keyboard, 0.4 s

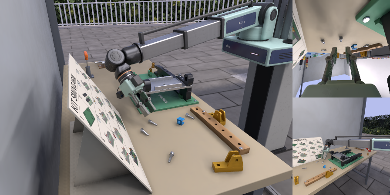R -1 383 707, 55 71 -44, 63 0 78, 25. Base. Camera 1237, -1 43 91, 100 3 0

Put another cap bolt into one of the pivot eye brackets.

> f25 e1
